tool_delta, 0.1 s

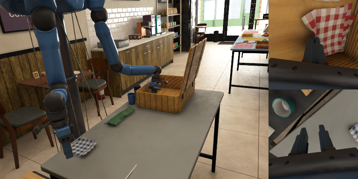R -310 514 703, 9 99 -11, -49 14 86, 29. L 102 624 1466, -19 90 -39, -60 -42 -68, 2. Base. Camera 1451, -3 34 94, 100 7 0

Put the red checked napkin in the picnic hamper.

R500500500 L500502501500500500511 B500500500
